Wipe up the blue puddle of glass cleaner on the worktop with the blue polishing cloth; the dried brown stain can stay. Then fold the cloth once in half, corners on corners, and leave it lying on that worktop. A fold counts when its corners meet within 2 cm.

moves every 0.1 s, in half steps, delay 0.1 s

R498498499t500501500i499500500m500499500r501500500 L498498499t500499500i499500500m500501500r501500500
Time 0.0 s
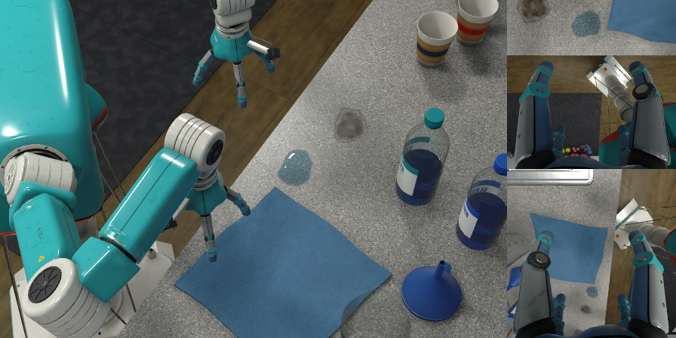C555 R477800435500600500478500598126t500427623i572500623m500572623r428500623e433764380 L490808521500600500520500402126t500573623i573500623m500427623r427500623e457772583

R504500505500494500500t500509500i491500500m500491500r509500500 L497498500498502499500t500491500i491500500m500509500r509500500
R510504513500482500500t500512500i488500500m500488500r512500500 L496498502495506496500t500488500i488500500m500512500r512500500
R519512524500472500500t500511500i489500500m500489500r511500500 L496498505495510494500t500489500i489500500m500511500r511500500
R527520531500468500500t500508499i490500499m500490499r510500499 L496500505493512492500t500492500i489500500m500511500r511500500
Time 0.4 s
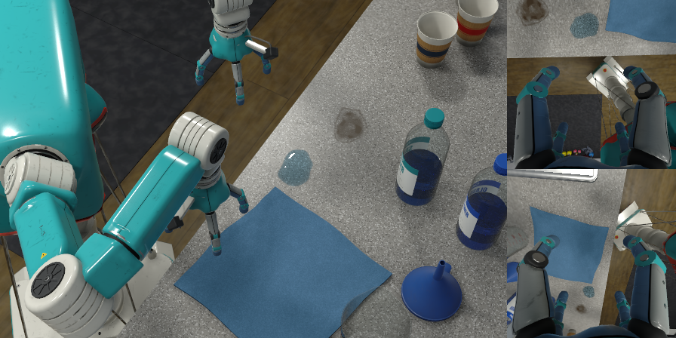C555 R478801437500600500469500595111t500437624i562500624m500562624r438500624e434762381 L490808521502600498517497402112t500563623i563500624m500437624r437500624e457772585

R532526534500466500500t500506500i489500500m500490500r510500500 L496502502492512494500t500494500i489500500m500511500r511500500
R532532537500464500500t500505500i489500500m500489500r511500500 L495502504492512494500t500495500i489500500m500511500r511500500
R534538538501464498500t500505500i488500500m500488500r512500500 L495502504493512492500t500495500i489500500m500511500r511500500
R534542538501464498500t500507500i489500500m500489500r511500500 L495502504492512491500t500494500i489500500m500511500r511500500
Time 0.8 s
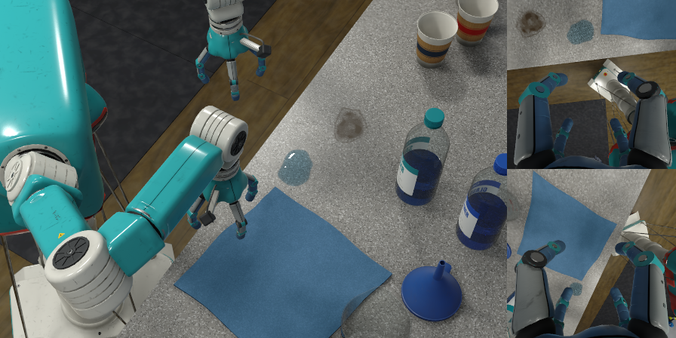C555 R486808445499600500445499584092t500445623i550500623m500551623r449500623e441757387 L489809522507599492508491401092t500555624i550500623m500450623r450500623e457774590

R534544538498464499500t500508500i496500500m500496500r504500500 L493502502492514491500t500492500i489500500m500511500r511500500
R534546538498464499500t500508500i495500500m500495500r505500500e543484540 L495504504493514492500t500491500i488500500m500512500r512500500
R534548538501464498500t500508500m500496500r504500500 L495504504492512494500t500491500i495500500m500505500r505500500
R534550538501464498500t500500499i494500499m500494499r506500499 L493502502492512494500t500491500i494500500m500506500r506500500
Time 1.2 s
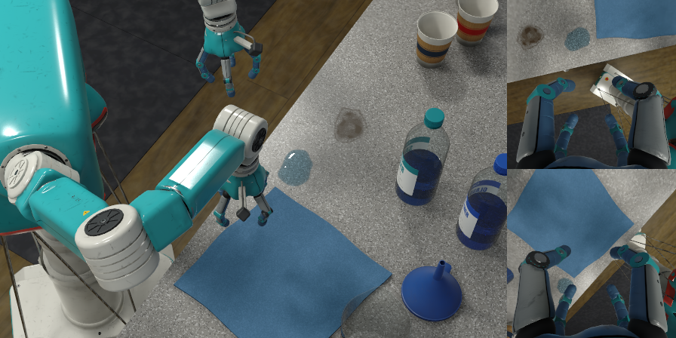C555 R494818454500600499424500565074t500454623i542500623m500543623r457500623e451754395 L489810522512598485497485401070t500545624i538500624m500462624r462500624e457776595

R534552538500464500500t500512498i478500495m500478495r522500495 L494504505493512492500t500489500
R535554539500464500500t500503499i496500499m500495499r505500499 L495504504493512492500t500492498i485500496m500515496r515500496
R534556538501464498500t500514498i487500497m500487497r513500497 L495504504492512494500t500497500i498500500m500502500r502500500
R535558537501466498500t500498501i511500502m500511502r489500502 L495506504490514493500t500493499i492500498m500508498r508500498
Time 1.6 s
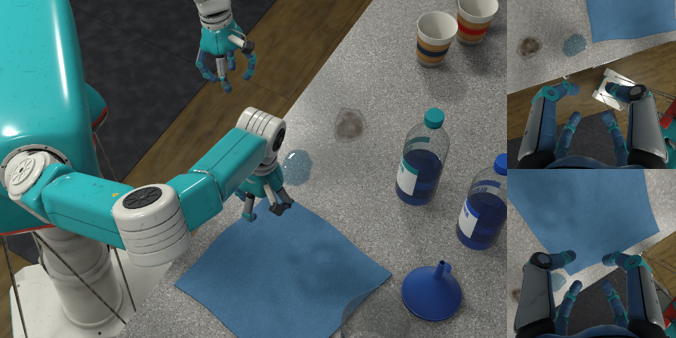C555 R502831463499600500409500542054t500462622i530500621m500530621r470500621e462755405 L488811523515596478487480403049t500534623i529500622m500471622r471500622e456779600

R532554534501466498500m500510502r490500502 L495504504492514491500t500499500i505500501m500495501r495500501
R527548533501464498500i511500502e537520541 L495504504493512492500
R521540526500466500500 L494502501494510495500
R517530518500472500500 L496502502494510495500
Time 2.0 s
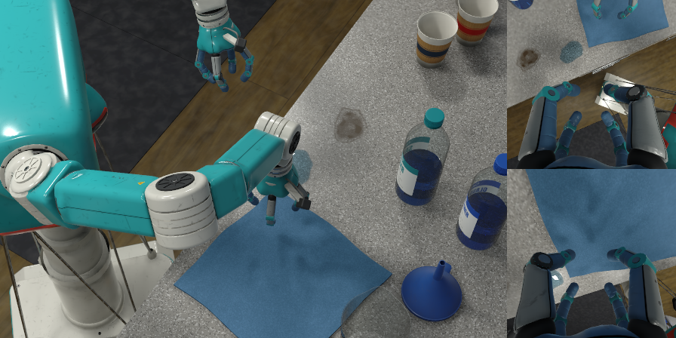C555 R509843471500600500401500516064t500461623i539500623m500538623r462500623e472760414 L487813523518594471476475406050t500532623i531500623m500469623r469500623e456782605

R510518510501482498500
R502506504 L497498500498502499500
hold
hold
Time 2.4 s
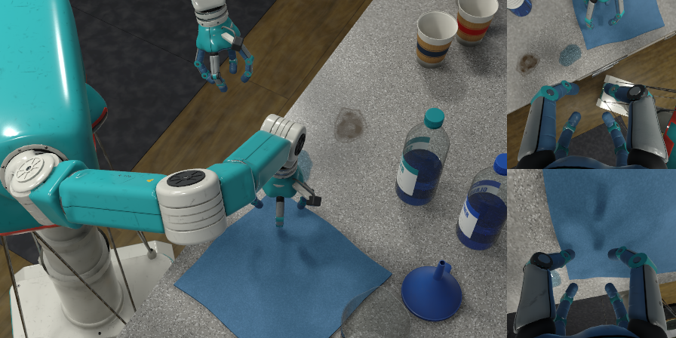C555 R511847473500600500400500505065t500461623i540500623m500539623r461500623e475763417 L487813524519593468472473408052t500533623i532500623m500468623r468500623e455784608

hold
hold
hold
R497494500 L496496499
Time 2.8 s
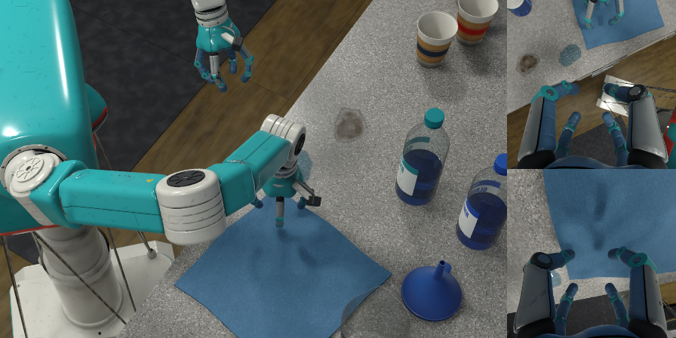C555 R511847473500600500400500505065t500461623i540500623m500539623r461500623e475763417 L487813524519593468472473408052t500533623i533500623m500468623r468500623e455784608

hold
hold
R497500498
R497522498
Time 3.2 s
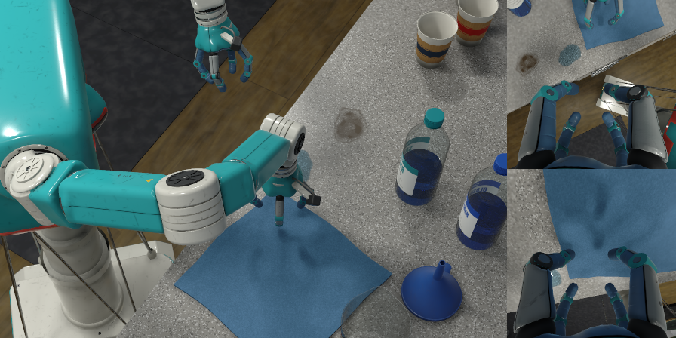C555 R511847473500600500400500505065t500460623i540500623m500539623r461500623e475762417 L487813524519593468472473408052t500533623i533500623m500468623r468500623e455784608

R498544499
R497552500
R497548500
R498538499
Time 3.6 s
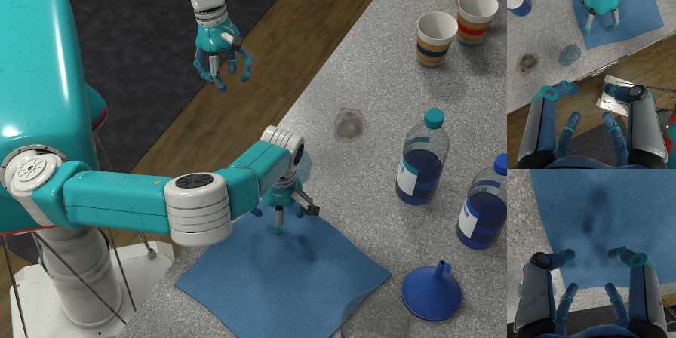C555 R511856473500600500400500506065t500460623i540500623m500539623r461500623e477766418 L487813524519593468472473408052t500533623i533500623m500468623r468500623e455784608

R498526499
R497520500
R497514500
R498506499
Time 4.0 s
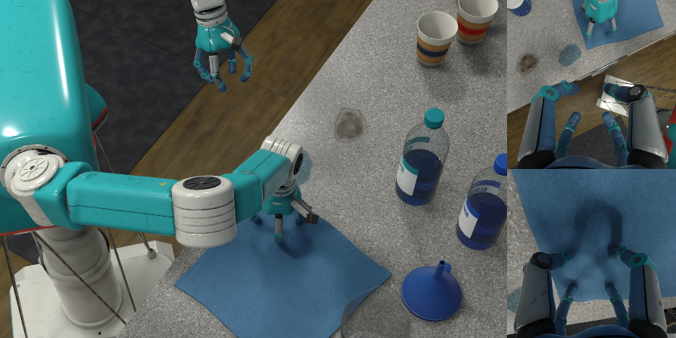C555 R511862473500600500400500506065t500461623i540500623m500539623r461500623e479770420 L487813524519593468472473408052t500533623i533500623m500468623r468500623e455784608

hold
hold
R499502512r499500500
R498502529
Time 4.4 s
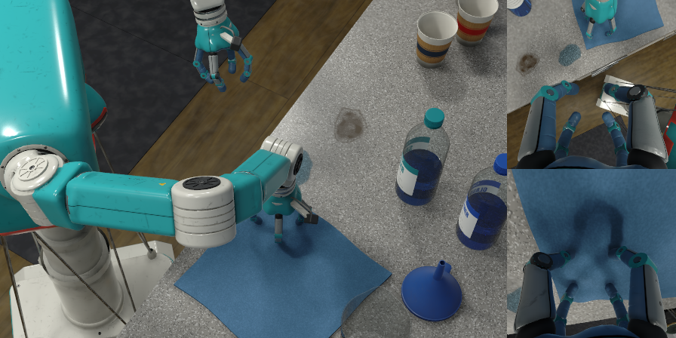C555 R511862473500600501400500506065t500461623i540500623m500539623r461500623e479770420 L487813524519593468472473408052t500533623i533500623m500468623r468500623e455784608

R500502543498502499500m500501500r498500500
R501500551
R504500558500504500500r497500501e517502553
R506502562500506500500i499500500e517504558
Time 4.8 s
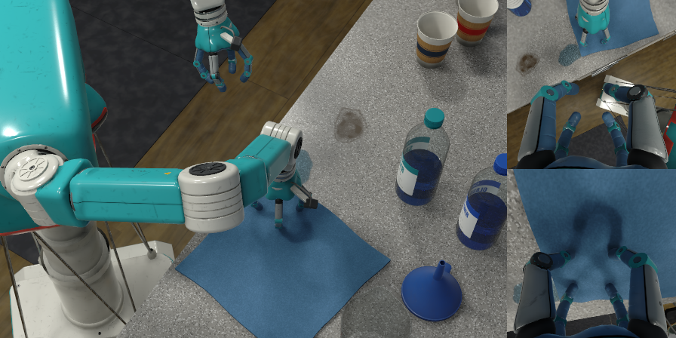C555 R511862482500600500400500507065t500461623i540500623m500540623r461500623e482770426 L487813524519593468472473408052t500533623i533500623m500468623r468500623e455784608

R510502563500506500500m500501501e517512558
R513500562500506500500e515516556
R518502562500510500500e512516557
R522502557500512500500
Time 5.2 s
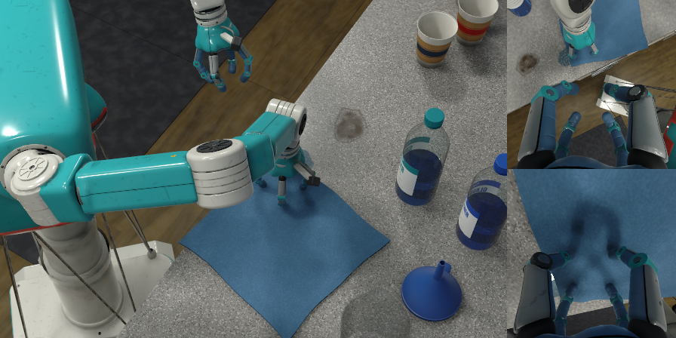C555 R514862496500600500401500512066t500461623i540500623m500540623r461500623e485772439 L487813523519593468472473408052t500533623i533500623m500468623r468500623e455784608

R524502548501512498500t500499500
R526502542501512498500
R527502538498512499500
R526502535498512499500
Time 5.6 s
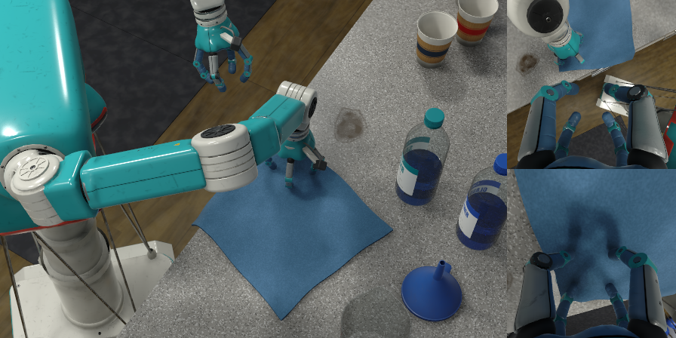C555 R519862506500600500402500521066t500460623i540500623m500540623r461500623e487776449 L487813523519593468472474408052t500533623i533500623m500468623r468500623e455784608

R526502532501512498500
R524502528501510498500r496500500
R523500523498510499500t500500501r496500501
R520500520498508499500
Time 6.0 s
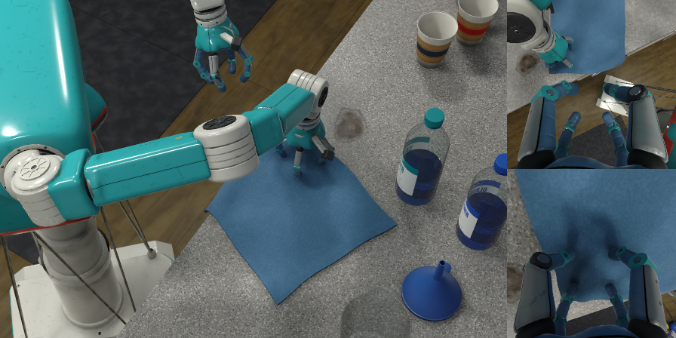C555 R525862512500600500404500529066t500460623i540500623m500540623r461500623e487780457 L487813523519593468472473408052t500533623i533500623m500468623r468500623e455784608

R517502518500506500500
R512502514501506498500
R507502508t500500499m500500499r497500500
hold
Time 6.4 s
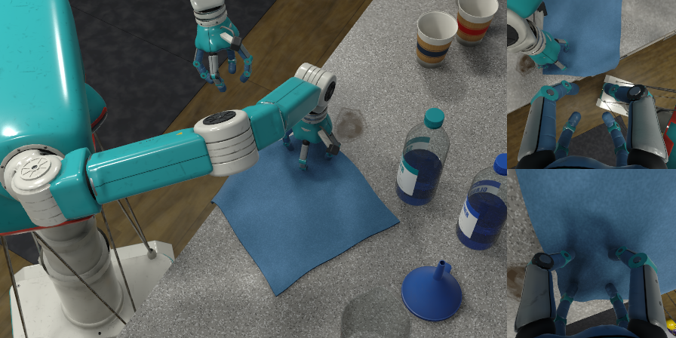C555 R528862516500600500406500533066t500460624i540500623m500540623r460500624e487783461 L487813523519593468472473408052t500533623i533500623m500468623r468500623e455784608

hold
Rm500500501
R499500502m500499501
R500496500t500504500i496500500m500496500r503500500 L501498498
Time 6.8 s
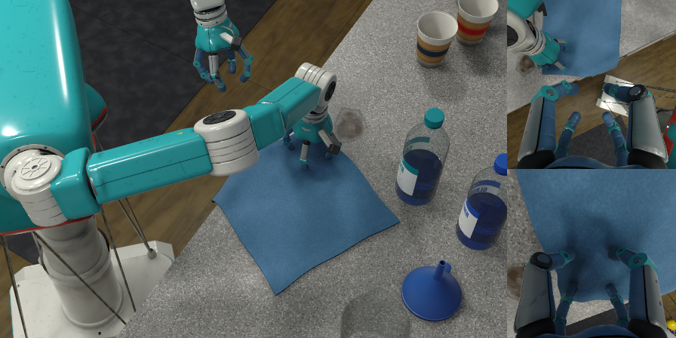C555 R529862516500600500406500533066t500461623i540500623m500540623r460500623e487783462 L487813523519593468472473408052t500533623i533500623m500468623r468500623e455784608

R501476496i495500500m500495500r505500500 L508502493
R501450488500498500500t500505500m500495500 L515508486
R501436468500496500500t500504500i495500500m500495500r505500500 L522518481
R503438450t500501500i498500500m500499500r502500500 L528528476
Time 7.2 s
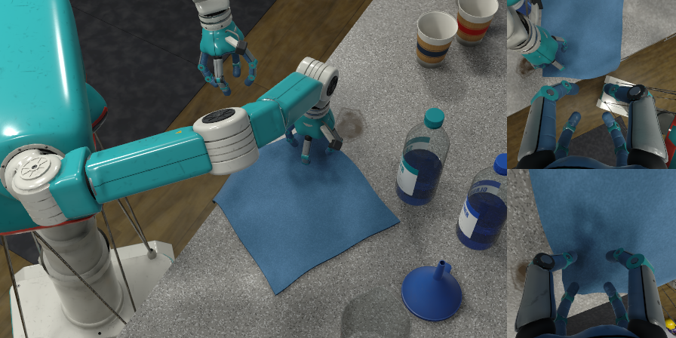C555 R529856514500600500405500532057t500465623i535500623m500535623r464500623e487780460 L490815522519593468472473408052t500533623i533500623m500468623r467500623e456784606

R506448429499498502500t500501500i498500500m500499500r502500500 L531536473
R508458413499496502500t500501500i498500500m500499500r502500500 L532540474
R508470400500496500500 L531544476
R510478394500496500500i499500500 L529546475
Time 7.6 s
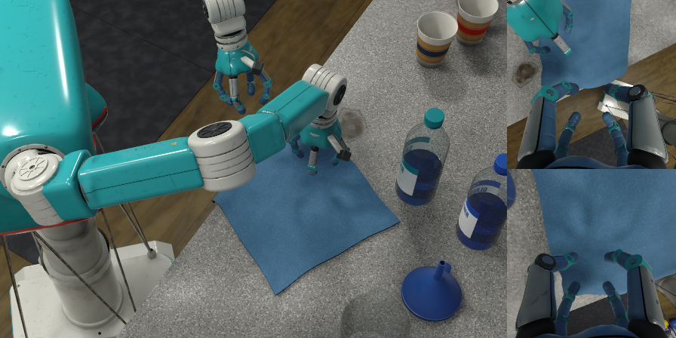C555 R531845497500600500405500530053t500467623i533500623m500534623r467500623e486772447 L497824516518593468472473408052t500533623i533500623m500467623r467500623e458788600

R510486394 L529550475
R509494396499498502500i501500500 L531552476
R508502406499496502500e483498442 L531552476
R507510418500496500500 L528552476
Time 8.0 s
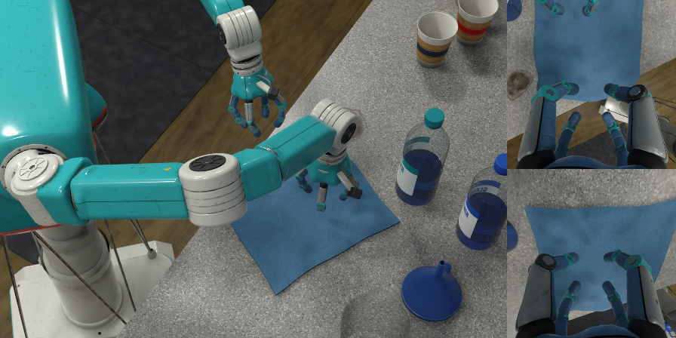C555 R534844474500600500404500528052t500467623i532500623m500533623r467500623e482769429 L504835511519593468472474408052t500533623i533500623m500467623r467500623e460794593

R505510441 L524542481
R501510463500498500500 L517530488
R500504483 L506516495
hold
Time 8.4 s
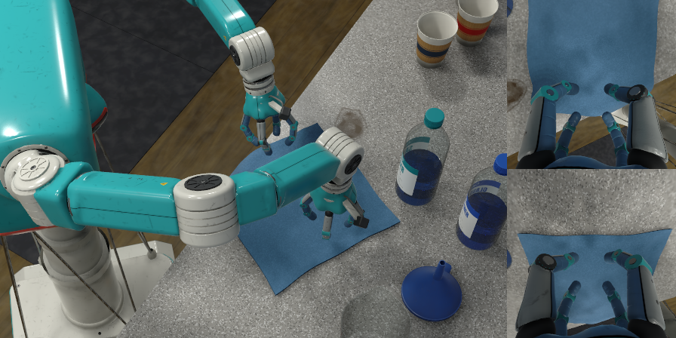C555 R535846463500600500403500526052t500467623i533500623m500533623r467500623e480770421 L509844507519593468472474408052t500533623i533500623m500467623r467500623e460799586

L498496499
hold
R497498500498500499500
R500502497488498493500 L497502498
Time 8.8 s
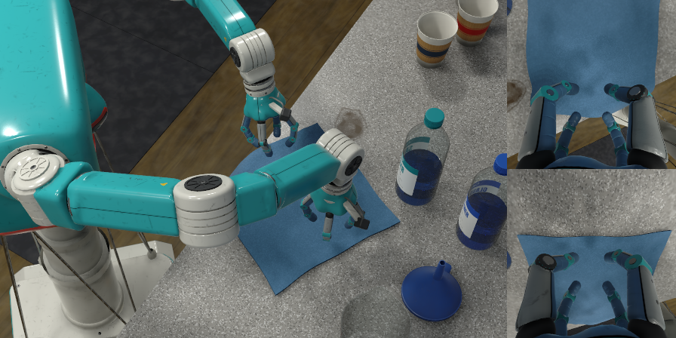C555 R535846463500600500403500526052t500467623i533500623m500533623r467500623e480771421 L509845507519593468472474408052t500533623i533500623m500467623r467500623e460800586

R502508494475498486500 L495512496
R503518492470498483500 L495526496500498500500
R503530492470498483500 L497536498
R503536492473498482500 L497544498500498500500
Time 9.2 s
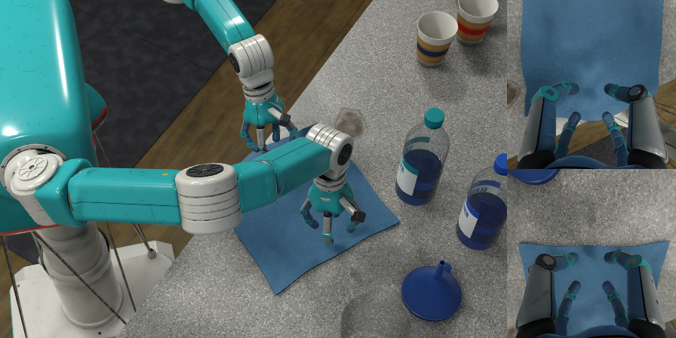C555 R536850461510598482404514523052t500467623i533500623m500533623r467500623e481769425 L509849506519593468473474407052t500533623i533500623m500467623r467500623e460802586

R503538492475498483500 L495548496
R501532496483498490500 L497540498
R498524499 L498530499
R497516498 L498520499
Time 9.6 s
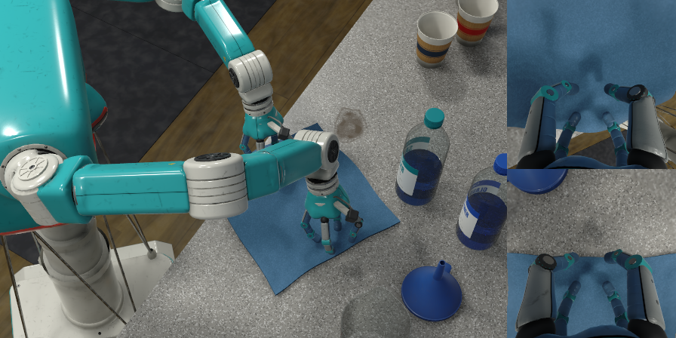C555 R537858459520593468405527519052t500467623i533500623m500533623r467500623e483770432 L508859506519593468474474407052t500533623i533500623m500467623r467500623e460807585

R498510499 L497514500
R497504500 L497506500
Lm500499501r499500501
hold
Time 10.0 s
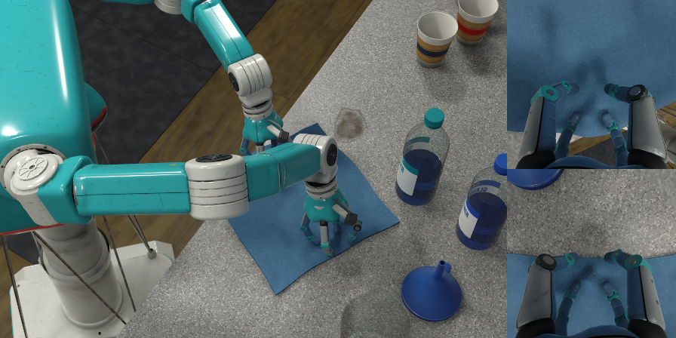C555 R537860459520593468405527519052t500467623i533500623m500533623r468500623e484772432 L508861506520593468474474407051t500533623i533500623m500469622r469500622e460809585

Rr499500500 Lm500498501r498500501
Rm500500501 Lm500498501r498500501
Rt500504500i496500500m500497500r503500500 Lt500497500i496500500m500502501r502500501
R497502500i495500500m500496500r504500500 L496506502t500496501m500504501r504500501
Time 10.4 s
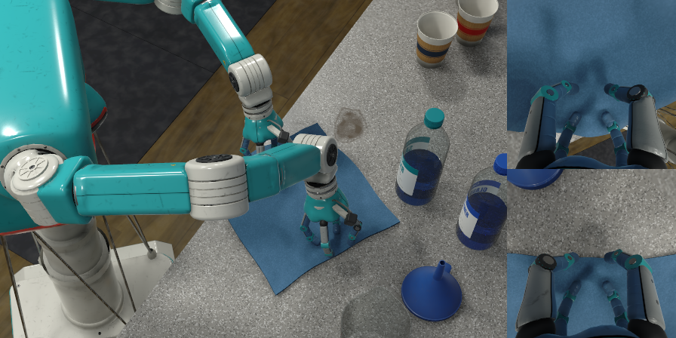C555 R537860459520593468405527519051t500467623i533500623m500532623r468500623e484772432 L508861506519593468474474407051t500533623i532500623m500469623r469500623e460809585

R498504503t500504500m500495500 Li496500500
R498502503t500504500i495500500m500496500r504500500 L496506505t500496500i496500500m500504500r504500500
R498502503t500504500i495500500m500496500r504500500 L496506505t500494499i496500500m500504500r504500500
R496502502t500504500i495500500m500496501r503500501 L496506505t500494500i496500501m500504501r504500501
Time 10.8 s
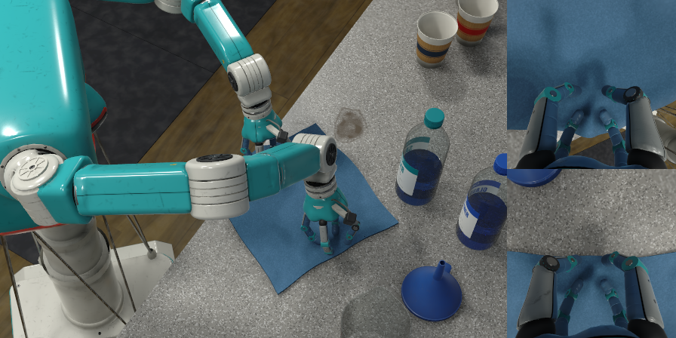C555 R537861460520593468405527519040t500473623i527500623m500527622r473500622e484772432 L508861507520593468473474407040t500528623i528500623m500475622r475500622e459809586

R496502502t500504500i495500500m500497501r503500501 L496504505t500495500i496500500m500503501r503500501
R496502502t500504500i495500500m500497501r503500501 L496504505t500496500i495500500m500503501r503500501
R496502505t500504500i495500500m500496500r504500500 L495504504t500495500i494500500m500504501r503500501
R496502505t500504500i495500500m500496500r504500500 L495504504t500495500i495500500m500503501r503500501
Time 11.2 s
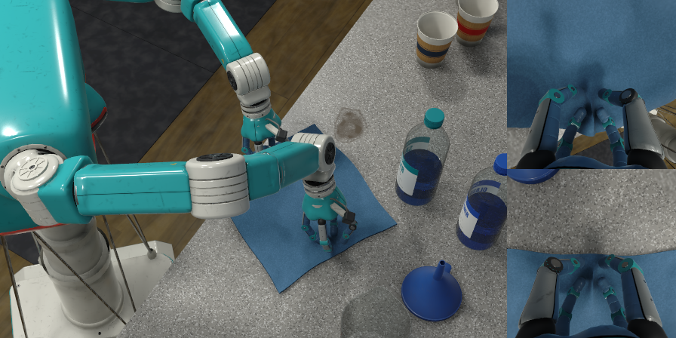C555 R536861461520593468405527519030t500478623i522500623m500521623r479500623e484772433 L507862507520593468473474407028t500521623i523500623m500481622r481500622e459809587

R496502502t500504501i495500500m500496501r503500501 L496504505t500495500i495500500m500504501r503500501
R496502502t500504500i495500500m500497501r503500501 L496504505t500495500i494500500m500504501r504500501
R496502502t500505500i495500500m500496501r503500501 L496504505t500495500i495500500m500504501r504500501
R496502502t500506500i495500500m500496501r504500501 L496506505t500495500i494500500m500505500r504500500
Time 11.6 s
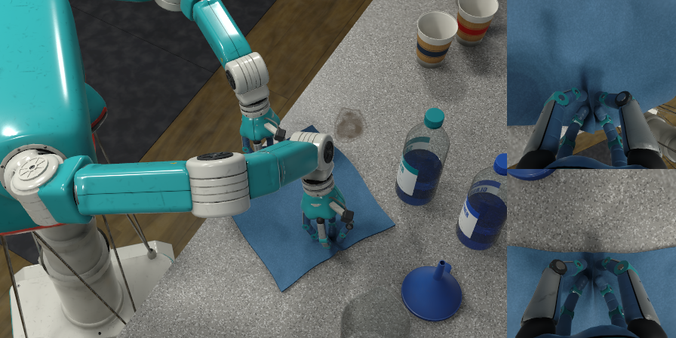C555 R536862462520593468405527519020t500483623i516500623m500516623r484500623e484772433 L507862508520593468473474407016t500515623i517500623m500486623r486500623e459809588

R496502502t500505500i495500500m500496500r504500500 Lt500495500i494500500m500505500r505500500
Rt500505500i494500500m500495500r504500500e501498508 L498506503t500495500i494500500m500506500r505500500
R499504502t500505500i494500500m500495500r505500500 L495506504t500495500i494500499m500502499r505500500
Rt500505500i494500500m500495500r505500500 Lt500495500i493500499m500501499r506500500
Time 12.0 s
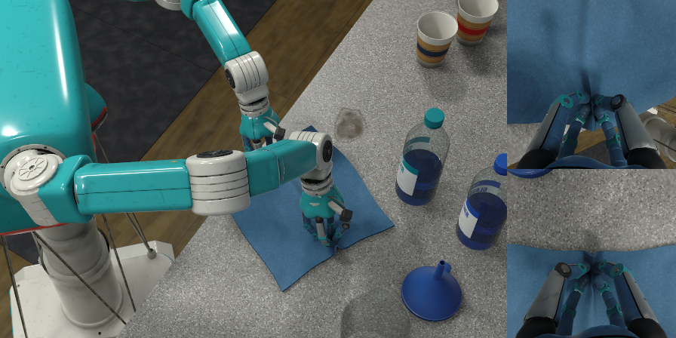C555 R535862462520593468405527519010t500489624i511500624m500512624r487500623e484772434 L507862509520593468473473407007t500510623i512500624m500489624r489500624e459809589

Rt500506499i493500499r505500500 Lt500494500i492500499r502500499
Rt500507499i491500500m500499499r502500499 Lt500493499r501500499
Rt500508499i490500500 L499508502t500498498i489500500
Rt500514492i478500487m500480489r519500490 Lt500485491i478500487m500518491r519500490
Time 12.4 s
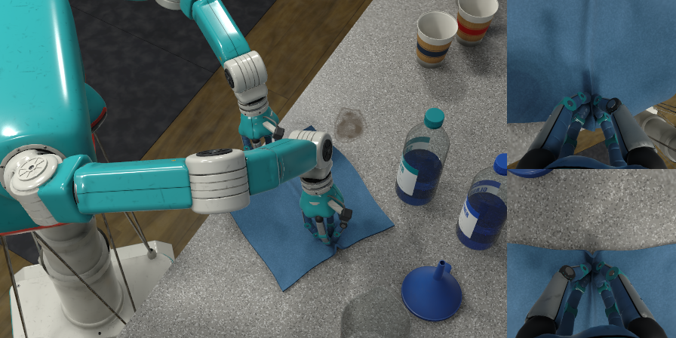C555 R535862463520593468405527519007t500491625i509500627m500512624r488500624e484772435 L506862509520593468473473407007t500508626i511500626m500488624r490500624e459810589

Rt500525482i464500468m500465475r534500476 Lt500474481i465500469m500532476r533500475
Rt500529474i459500452m500458461r542500461 Lt500468474i460500453m500540463r541500461
Rt500528475i460500455 Li462500456
R500502497i461500456r540500462 Lt500471475i462500458m500538464
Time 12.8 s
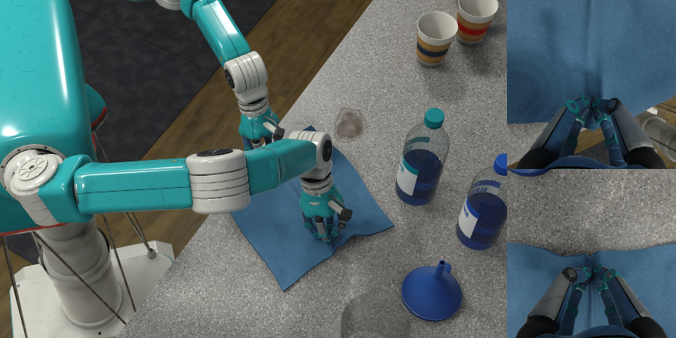C555 R535862463520593468405527519000t500496623i505500625m500509623r491500623e485772435 L506862509520593468473473407001t500504623i505500624m500490623r492500623e459810589

R500500497 L499504502
R500488497 L499492502
R500474497 L499476502
R505452496 L503454502500500500500
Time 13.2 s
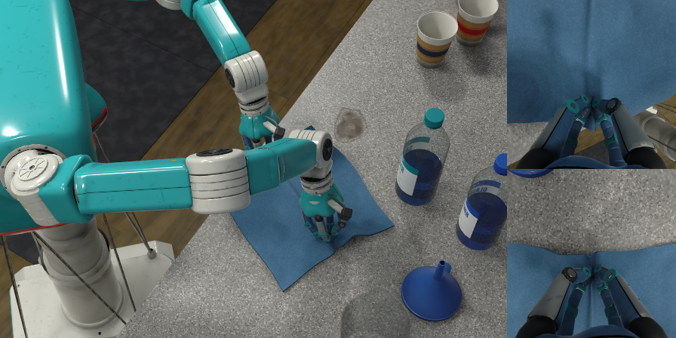C555 R535861463520593468405526519000t500496623i505500625m500509623r491500623e484771435 L507861509519593468474473407001t500505623i505500624m500490622r492500623e459809589

R514434498i461500457 L510436500500500497500
R530422497504502495500 L527424501500498493500
R545420497509502492500 L543420500503498490500
R548432496509500492500 L546432499502500487500
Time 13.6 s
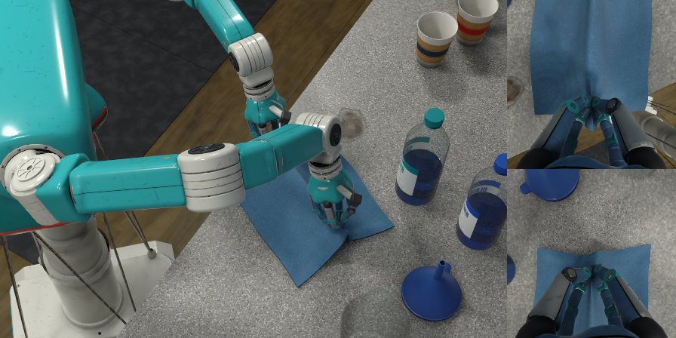C555 R540847463521593470406528520000t500496623i505500624m500509623r491500623e482766433 L511847509523592468473474407001t500504623i505500624m500490623r492500623e460802588

R544448495508500493500 L543450500502500487500
R541456499508500493500 L542458501501500488500
R544456498506500492500 L543456500501498488500
R557450498510500490500 L556450499500498483500
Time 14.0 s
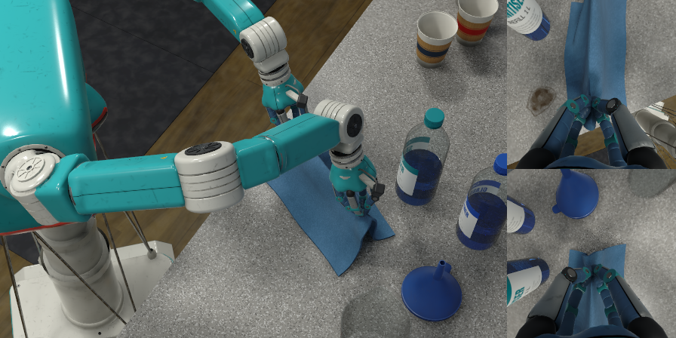C555 R550836463526594476408531522000t500496623i505500624m500509623r491500623e481765432 L522836509531590469471478407001t500504623i505500624m500490623r492500623e460795584

R567446498515498486500 L566448500501496476500
R555458497515498484500 L556458499502496474500
R537474498514498485500 L536474499501496478500
R517484498 L516486499501496486500
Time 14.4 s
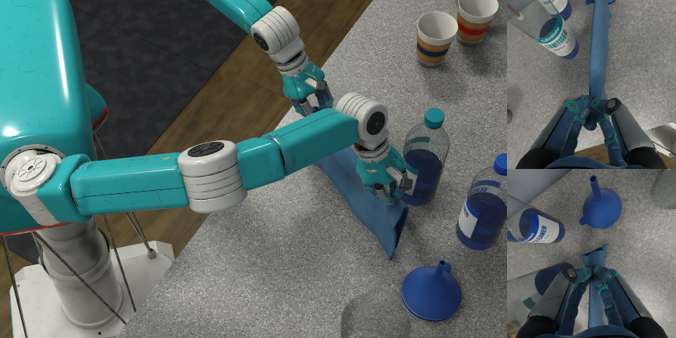C555 R563827462535593486411538524000t500496623i505500624m500509623r491500623e482766433 L534827509546584471471484406001t500504623i505500624m500490623r492500623e460790578

R504492498502500497500
hold
hold
hold
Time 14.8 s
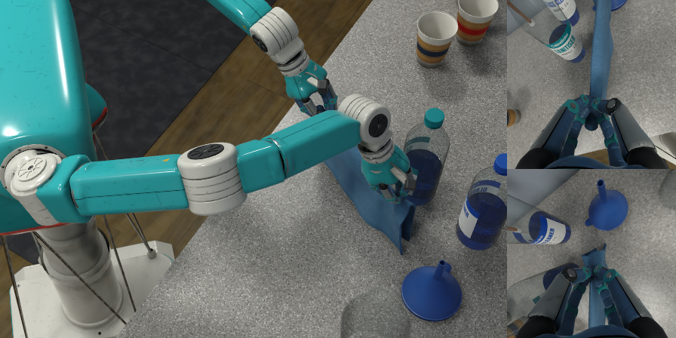C555 R565825462537592488411539525000t500496623i504500624m500509623r491500623e482767433 L536826509550582472471485405001t500504623i505500624m500490623r492500623e460790577

hold
hold
hold
hold
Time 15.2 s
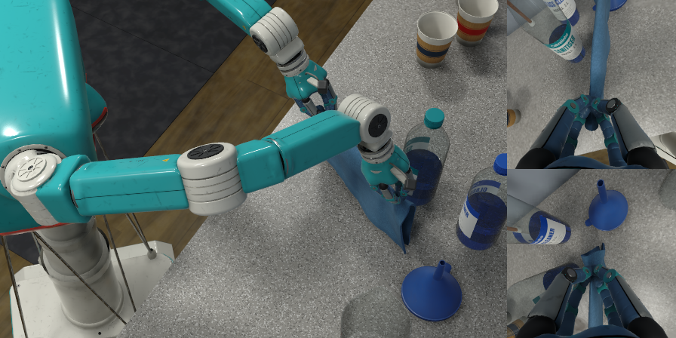C555 R565825462538592488411539525000t500496623i504500624m500509623r491500623e482767433 L536826509550582472471485405001t500504623i505500624m500490623r492500623e460790577

hold
hold
hold
hold
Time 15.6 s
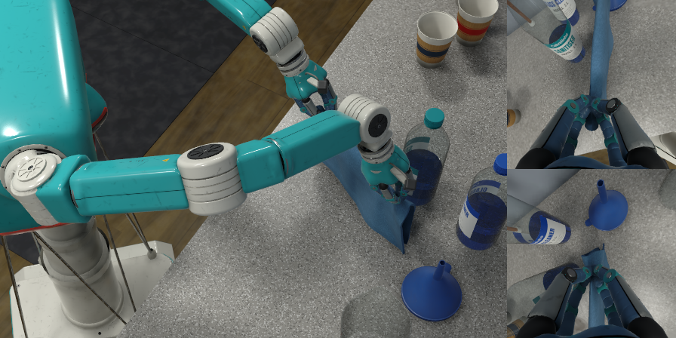C555 R565825462538592488411539525000t500496623i504500624m500509623r491500623e482767433 L536826509550582472471485405001t500504623i505500624m500490623r492500623e460790577

hold
hold
hold
hold
